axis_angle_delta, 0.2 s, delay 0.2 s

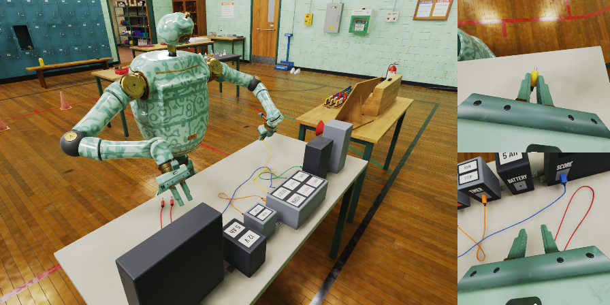R 456 -316 141, 56 0 -83, 0 -100 0, 30. L 267 449 60, -52 20 -83, 36 93 0, 13. Base. Camera 1093 -793 754, -58 66 -47, 75 66 -1

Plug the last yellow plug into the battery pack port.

right position: 0.0 0.0 0.0
left position: 4.4 -7.3 2.6; rotation: -0.01 0.03 1.00 33.3; gripper: 0.0
base: 0.0 0.0 0.0
